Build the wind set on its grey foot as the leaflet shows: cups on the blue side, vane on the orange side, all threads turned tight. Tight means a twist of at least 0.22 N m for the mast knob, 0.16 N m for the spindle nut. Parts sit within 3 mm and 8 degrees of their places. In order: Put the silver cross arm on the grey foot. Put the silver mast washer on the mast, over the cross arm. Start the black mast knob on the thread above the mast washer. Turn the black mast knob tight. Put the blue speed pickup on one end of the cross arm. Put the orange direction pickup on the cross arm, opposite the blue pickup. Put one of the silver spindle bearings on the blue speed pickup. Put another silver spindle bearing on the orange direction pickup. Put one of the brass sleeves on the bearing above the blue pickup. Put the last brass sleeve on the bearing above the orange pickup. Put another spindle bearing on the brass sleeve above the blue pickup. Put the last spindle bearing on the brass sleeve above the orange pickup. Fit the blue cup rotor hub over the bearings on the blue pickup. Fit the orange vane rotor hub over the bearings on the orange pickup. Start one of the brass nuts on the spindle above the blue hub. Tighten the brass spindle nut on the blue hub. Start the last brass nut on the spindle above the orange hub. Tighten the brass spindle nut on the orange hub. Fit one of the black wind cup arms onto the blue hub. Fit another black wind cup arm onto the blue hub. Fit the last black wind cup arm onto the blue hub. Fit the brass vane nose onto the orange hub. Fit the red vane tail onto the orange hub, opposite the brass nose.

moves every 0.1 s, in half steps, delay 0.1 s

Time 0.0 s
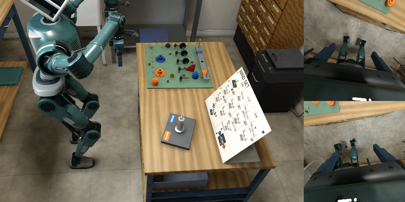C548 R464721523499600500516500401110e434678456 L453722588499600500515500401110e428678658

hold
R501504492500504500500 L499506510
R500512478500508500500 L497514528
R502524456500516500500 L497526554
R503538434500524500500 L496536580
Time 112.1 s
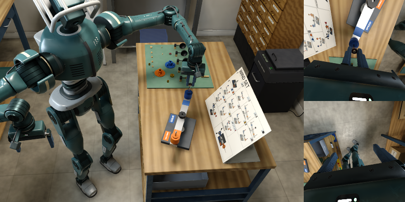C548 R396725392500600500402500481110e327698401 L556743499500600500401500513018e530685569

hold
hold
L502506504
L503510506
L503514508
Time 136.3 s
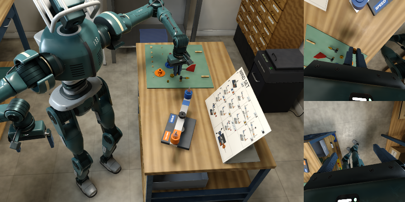C548 R396725392500600500402500481110e327699401 L544749523500600500406500467011e517691591

L548458406500500500500e563502412
L547466408e555498409
L538488425
L525504448
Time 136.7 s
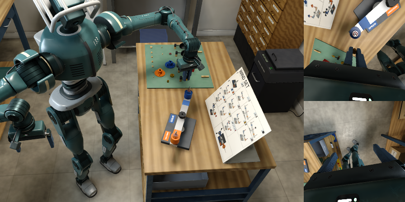C548 R396725392500600500402500481110e327699401 L554741504499600500406500467011e529692573

L513510475
hold
hold
hold
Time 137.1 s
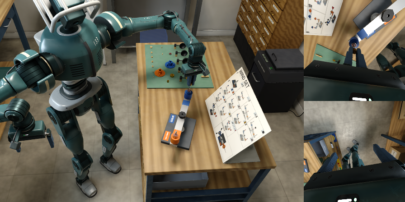C548 R396725392500600500402500481110e327699401 L556743499500600500406500467011e530692570

L500510504
L501518506
L502518504
L500512502
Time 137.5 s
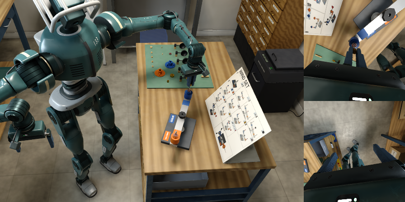C548 R396725392500600500402500481110e327699401 L556745500500600500406500467011e530693570

L500512500
L500512500
L500510500
L500508500
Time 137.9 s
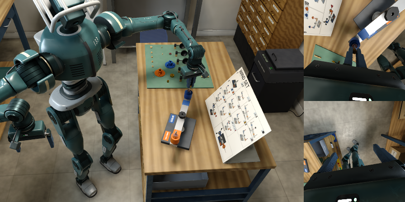C548 R396725392500600500402500481110e327699401 L556747500500600500406500467011e530694570

L500506500
hold
hold
hold
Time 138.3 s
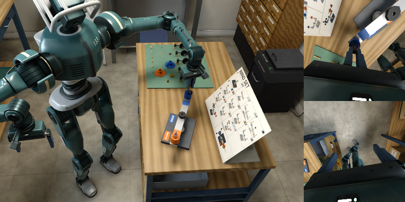C548 R396725392500600500402500481110e327699401 L556748500500600500406500467011e530694570

L500514500
L500528500
L500532500
L500538500
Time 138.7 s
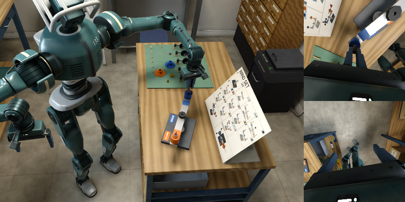C548 R395725392500600500402500481110e327699401 L556751500501600499406500467011e529694570

L502528500
L500504500500500500513
hold
hold
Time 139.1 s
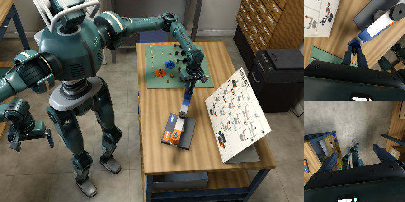C548 R396725392500600500402500481110e327699401 L556754500500600500406500467024e529695570

hold
hold
hold
L500482500
L500460502
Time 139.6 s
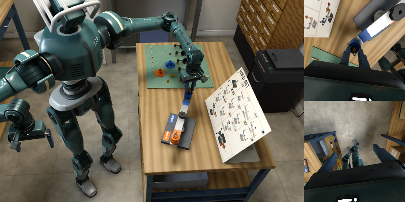C548 R396725392500600500402500481110e327699401 L556753500500600500406500467024e529695570

L495442514
L489442529500500500503
L478478556
L472520580
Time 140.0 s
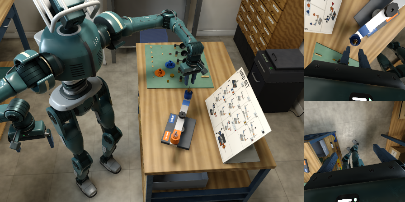C548 R396725391500600500402500481110e327699401 L554743506500600500406500467027e527692576

L467552589
L467564585
L470568581
L470568579
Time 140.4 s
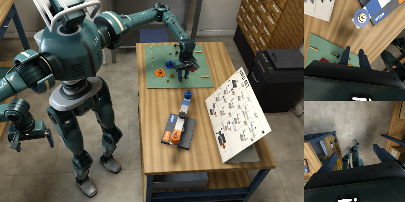C548 R396725392500600500402500481110e327699401 L547756524500600500406500467027e516692592

L470568581
L470568581
L470568581
L470568581e456484536
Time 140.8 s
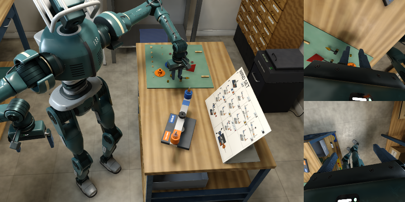C548 R396725392500600500402500481110e327699401 L541770541500600499406500467027e506688602

L470568581
L472564578
L476552564502500500500
L484534543
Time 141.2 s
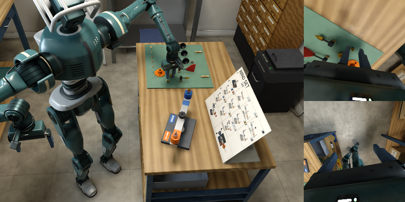C548 R396725392500600500402500481110e327699401 L535783557500600500406500467027e499685606

L492516521
hold
hold
hold
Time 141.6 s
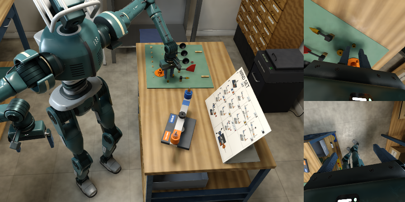C548 R396725392500600500402500481110e327699401 L534785560500600500406500467027e498684607

L500514500
L500528502
L500540504
L502544502
